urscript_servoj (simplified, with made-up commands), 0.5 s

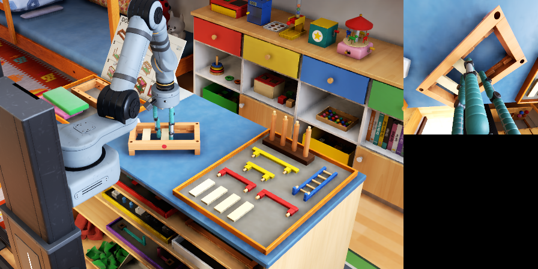R joints 1 -20 34 127 -6 23 -31, 498 97 48, 0 0 -100, 71 -71 0, 45. Torso joints 735. Base. Camera -579 -1087 1106, 61 57 -55, 69 -73 1
servoj([0.0108, -0.3517, 0.5858, 2.2160, -0.1058, 0.3984, -0.5375])
rq_move(164)
set_torso([0.735])
set_base([0.000, 0.000, 0.0000])

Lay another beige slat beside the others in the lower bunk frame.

servoj([0.0130, -0.3510, 0.5300, 2.2151, -0.1213, 0.4627, -0.5542])
rq_move(151)
set_base([0.000, 0.000, -0.0001])
